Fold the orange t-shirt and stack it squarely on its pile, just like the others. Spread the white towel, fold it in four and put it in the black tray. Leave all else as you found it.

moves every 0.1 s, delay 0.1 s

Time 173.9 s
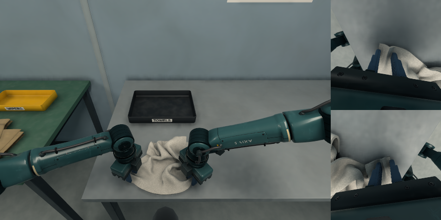C540 R525644324500600500555501416020e587553305 L470645327501600501541499591027e405580289 E500540

L499504499499500500497
R501503499499500500497
L499504499500500501497
R501504500500500500497
L499503499499500500497
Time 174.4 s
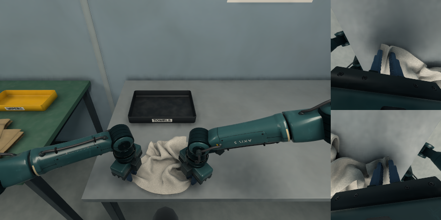C540 R525644324500600500555500416015e587553305 L470645327501600501541499591019e405580289 E500540

R501503499499500499497
L499504500499500500497
R501504499499501500497
R501503499500501500500 L499504499500500501497
hold
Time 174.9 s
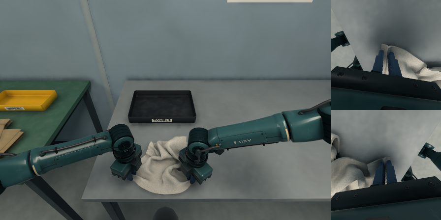C540 R525644324500600500555500416005e587553305 L470645327501600500541499591013e405580289 E500540

R501504499 L499503499499500500497
L499503499499500500500
R501503499499500499496
R501503499499500499497 L500504499
R501504499
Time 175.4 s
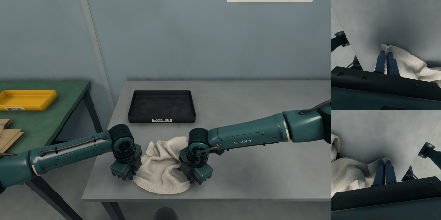C540 R525644324500600500554500416004e587553305 L470645327501600501541499591007e405580289 E500540

hold
hold
R501503499500500500508
hold
R501504499499500500508
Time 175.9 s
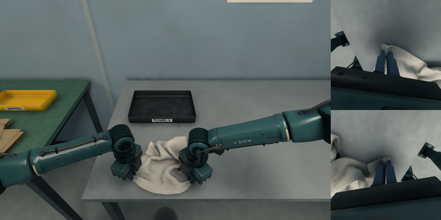C540 R525644324500600500554500416005e587553305 L470645327500600501541499591007e405580289 E500540

hold
L499503499
R501503499
hold
hold
R501503499500500500490
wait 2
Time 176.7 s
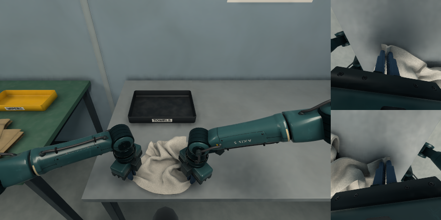C540 R525644324500600500555500416005e587553305 L470645327501600501541499591007e405580289 E500540

R501502500
R502497500500503500500 L498498499500498500500
R504490500501506500500 L497491499501495500500
R505481501502509500500 L497481500502493500495
R505474502503512500500 L497473501502491500500
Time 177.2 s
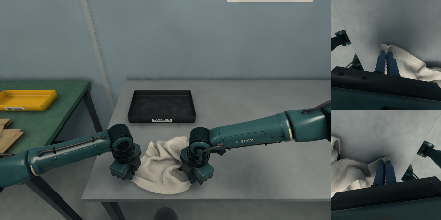C541 R526643324500600501551501414004e589552304 L470643326501600501538499592006e404580288 E500540

R506470502503514500500 L496470500503490500500
R506468502503515500500 L495468500503489500500
R505467501503515500500 L496467500503489500500
R504467501504514501500 L497466501503489500500
R502466501505511501500 L498467500504492500500
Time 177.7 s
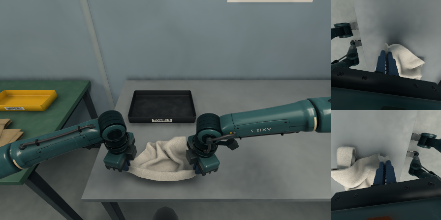C541 R529627324500600506529506405004e595544302 L468627327500600507521493598004e400575289 E500540

R502467501506508501500e508479495 L499467500506495500500
R501467501506505501500 L499467500507496499500
R501467501506504501500 L499467499507497499500
R501466501507504501500 L499467499506497499500
R501466501507504501500 L499467500506497500500
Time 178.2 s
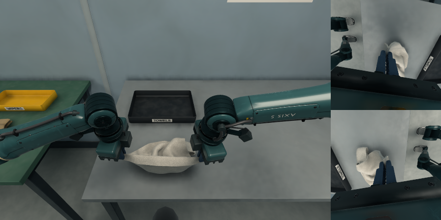C541 R529609325499599517516517403004e600534299 L467609326501599517511483598004e397569290 E500540

R501467501507504501500 L499467500507497500500
R501467501507504501500 L500466500507497499500e495479505
R501467501507505501500 L500466499507497499500e493469506
R501466501507505501500 L499466499507497499500e494466505
R501466500507504500500 L500467499507498499500e496468504
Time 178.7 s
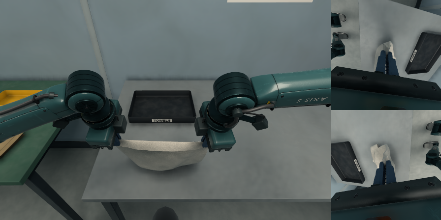C541 R530591325499596529508529405004e603526296 L466591326501596529506471596004e395559293 E500540

R500466501507504501500 L500466499507498499500e497469503
R500467501507504501500 L499467499507497500500e499471503
R501467501507504501500 L499466499507497500500e498469501
R500466500508503500500e501489496 L500466499508498500500e499473500
R500466500509501500500e500482492 L500466499509499499500e498472497
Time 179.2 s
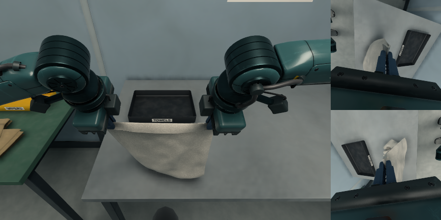C541 R530573325500591541501541409004e604517292 L466574325500591541501459591004e394543294 E500540

R500468499509500500500e501480489 L500467498509500500500e498472496
R500466499509500500500 L500466498509500500500e499473496
R501467498509501500500 L500467497509500500500e499473494
R501466498509501500500 L500466497509500500500e499473493
R500466497509500500500 L500466497509500500500e499474492
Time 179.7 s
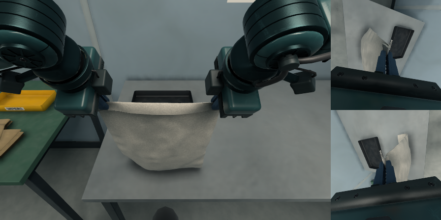C541 R530555324500584555500555416004e604509287 L466556324500584555500445584004e393528292 E500540

R500466497510500500500 L500466497509500500500e499473490
R500467497510500500500 L500467497509500500500e499475490
R500466497509500500500 L500466496510500500500e500480492
R500466496509500499500 L500466496510500500500e499478489
R500466496509500499500 L500466496509500500500e499477487
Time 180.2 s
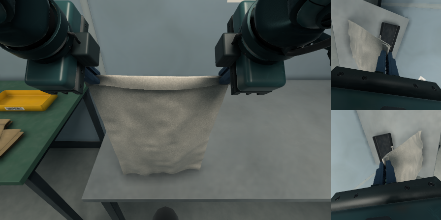C541 R530537322500574568500568426004e605501282 L466538322500574567500433574004e393515288 E500540

R500467495510500500500 L499466496509500500500e500480488
R500467495509500500500 L500467495509500500500e501485491
R500471496508500500500 L500470496509500500500e501484489
R500475496507500500500 L500475497507500500500e499483486
R500481497506500500500 L500481498506500500500
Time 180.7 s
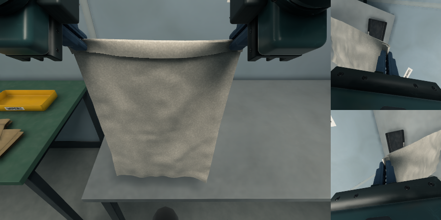C541 R530520320500562578500578438004e604495277 L466520320500562578500422562004e393505282 E500540

R500486498504500500500 L500487498504500500500
R500493500 L500493499
R500498500501501500500 L500498500501500500500
hold
R500500500501500500500
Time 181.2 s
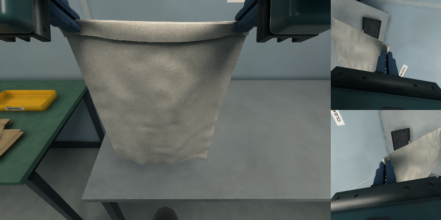C541 R530514319501558582500582442004e604493275 L466514319500558582500418558004e393501279 E500540

hold
hold
hold
hold
hold
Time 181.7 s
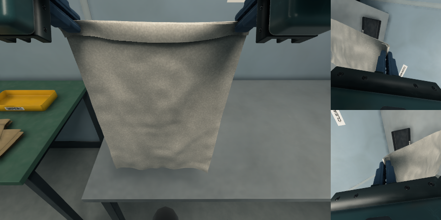C541 R530514319501557582500582443004e604493275 L466515319500558582500418558004e393502279 E500540

hold
hold
hold
hold
hold
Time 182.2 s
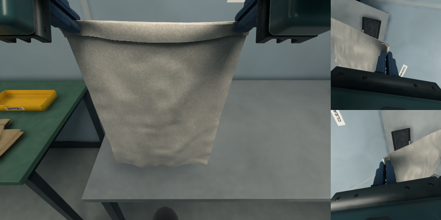C541 R530514319501557582500582443004e604493275 L466515319500558582500418558004e393502279 E500540

hold
hold
hold
hold
hold
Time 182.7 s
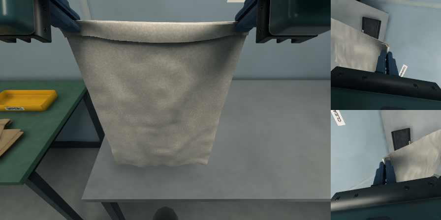C541 R530514319501557582500582443004e604493275 L466515319500558582500418558004e393502279 E500540

hold
hold
hold
hold
hold
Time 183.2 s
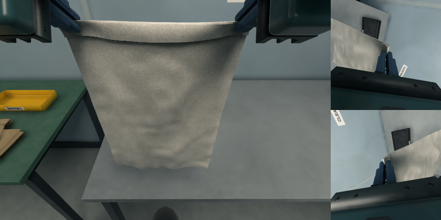C541 R530514319501557582500582443004e604493275 L466515319500558582500418558004e393502279 E500540

hold
hold
hold
hold
hold
B500499500
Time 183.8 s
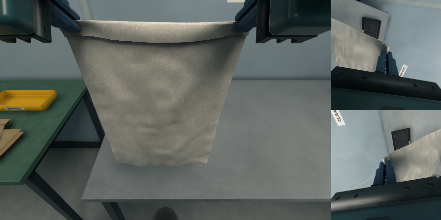C541 R530514319501557582500582443004e604493275 L466515319500558582500418558004e393502279 E500540

B499496500
B498493500
B497489500
B497486500
B496483500
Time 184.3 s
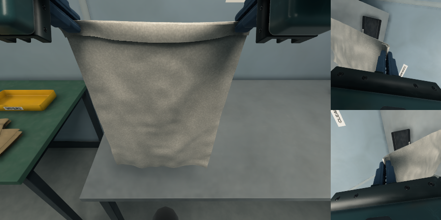C541 R530514319501557582500582443004e604493275 L466515319500558582500418558004e393502279 E500540

B495480500
B495477500
B494474500
B493471500
R501500500 B493469500
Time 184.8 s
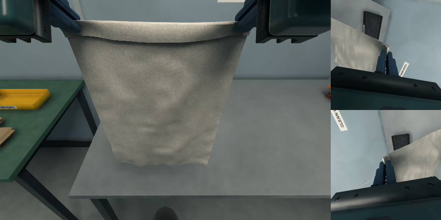C541 R530514319501557582500582443004e604493275 L466515319500558582500418558004e393502279 E500540

B492467500
B492465500
B491464500
B491462500
B491461500
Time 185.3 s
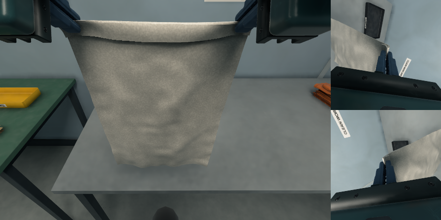C541 R530514319501557582500582443004e604493275 L466515319500558582500418558004e393502279 E500540

B491460500
B491460500
B491460500
B491460500
B490461500
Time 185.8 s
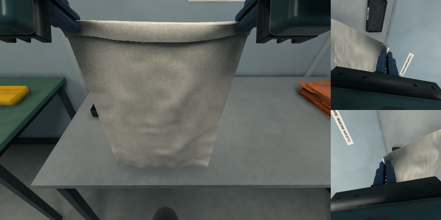C541 R530514319501557582500582443004e604493275 L466515319500558582500418558004e393502279 E500540

B490461500
B491462500
B492463500
B492465500
B492467500
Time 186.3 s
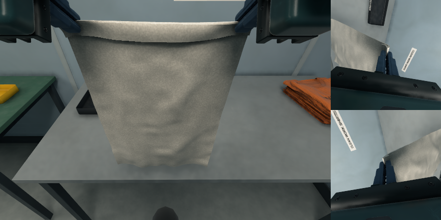C540 R530514319500557582500582443004e604493275 L466515319500558582500418558004e393502279 E500540

B492469500
B493471500
B494474501
B495476501
B495479500
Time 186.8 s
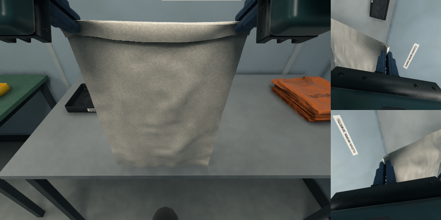C540 R530514319500557582500582443004e604493275 L466515319500558582500418558004e393502279 E500540

B496482499
B497486500
B497489500
B498492500
hold
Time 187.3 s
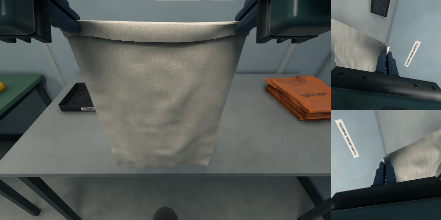C541 R530514319500557582500582443004e604493275 L466515319500558582500418558004e393502279 E500540

hold
hold
hold
hold
hold
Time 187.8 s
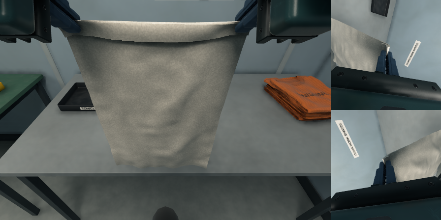C541 R530514319501557582500582443004e604493275 L466515319500558582500418558004e393502279 E500540

hold
hold
hold
hold
hold
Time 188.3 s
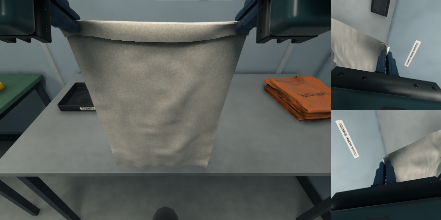C541 R530514319501557582500582443004e604493275 L466515319500558582500418558004e393502279 E500540

R500507499499500500500 L500507499499500500500
R500516498497500500500 L500516498497500500500
R500525497494500500500 L500525497495500500500
R500531497493500500500 L500530497493500500500
R500536496492500500500 L500536496492500500500
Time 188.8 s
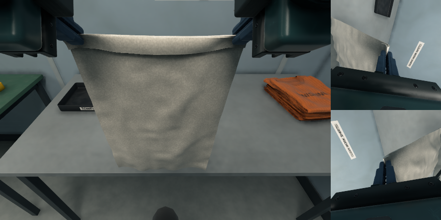C541 R530520318500561579500579439004e604495276 L466521318500561579500421561004e392503280 E500540

R500538496491500500500 L500538496491500500500
R500539497491500500500e501510509 L500540496491500500500
R500540497490500500500e501511509 L500540497490500500500
R500540497490500500500e501513510 L500539498490500500500
R500539498490500500500e501515511 L500539499491500500500
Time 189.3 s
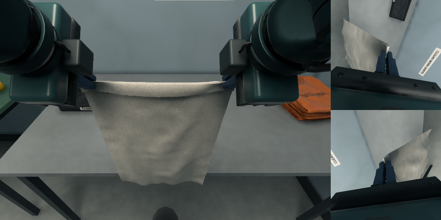C541 R530540317501573569500569427004e604501282 L466541317500573569500431573004e391511284 E500540

R500539499492500500500e500516512 L500540499493500500500
R500539499494500500500e500516512 L500540499494500500500
R500540499495500500500e499516512 L500539500494500500500
R500540500495500501500e499517511 L500539500495500500500
R500539500495500501500 L500540500495500500500
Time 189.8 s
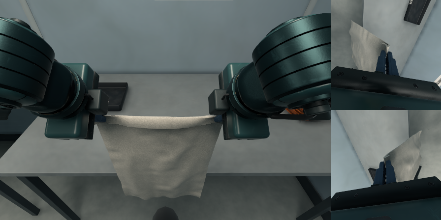C540 R530561316501581558500558419004e604509288 L466562316500581559500441581004e391520288 E500540

R500539500495500500500 L500540500495500500500e500517505
R499539500495500500500 L500539501495500500500
R499538501495500500500 L499538501495500500500
R500534501496500500500 L500535501495500500500
R500529501496499500500 L500529501496500500500
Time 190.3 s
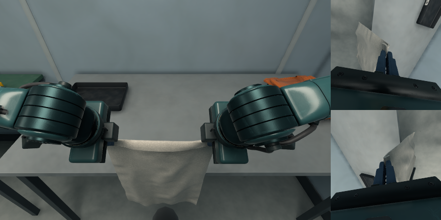C541 R530582317501586551499551414004e602519294 L466583317500586551500449586004e391530291 E500540

R500522501 L500522501
R500516501498500500500 L500515501498500500500
R500508500 L500508501
L500503500
hold
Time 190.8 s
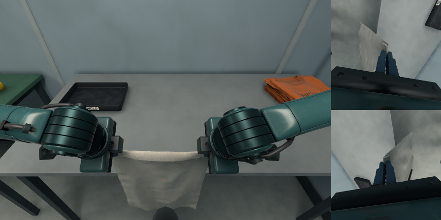C541 R530593317500588548500548412004e602526296 L466593318500588547500453588004e391536292 E500540

R500500500499500500500
hold
L500499500499500500500
hold
hold
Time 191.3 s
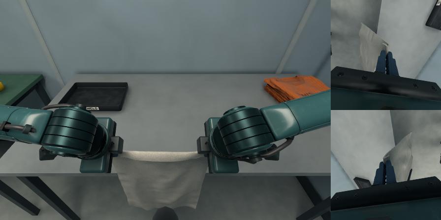C541 R530593317500588547500547412004e602526296 L466593317500588547501453588004e391536292 E500540

hold
hold
hold
hold
hold
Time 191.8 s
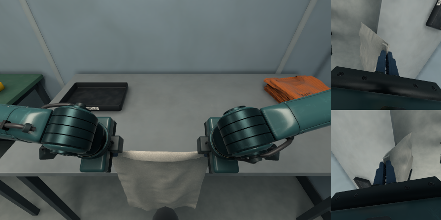C541 R530593317500588547500547412004e602526296 L466593317500588547501453588004e391536292 E500540

hold
hold
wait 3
B504500500
B513500500
L500501501 B526500500
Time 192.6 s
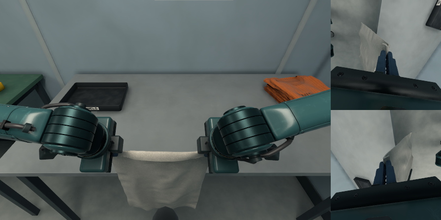C540 R530593318500588547500547412004e602526297 L466593318500588547501453588004e391536292 E500540

B539501500
B549501500
R500501501 B557501500
B563501500
B565501499
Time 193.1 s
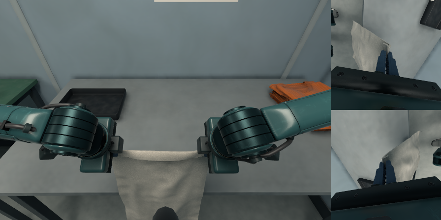C540 R530593317500588547500547412004e602526297 L466593318500588547501453588004e391536292 E500540

B564501499
B561501500
B556500500
B547500500
B536500500
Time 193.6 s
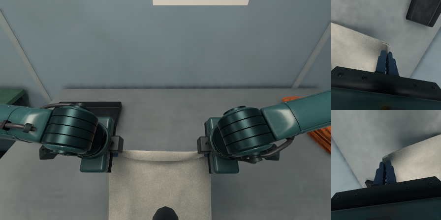C541 R530593317500588547500547412004e602526296 L466593317500588547501453588004e391536292 E500540

B524501500
B512501500
hold
hold
hold
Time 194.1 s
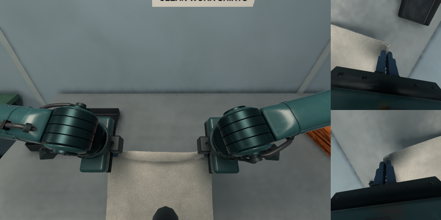C541 R530593317500588547500547412004e602526296 L466593317500588547501453588004e391536292 E500540

hold
hold
hold
hold
hold
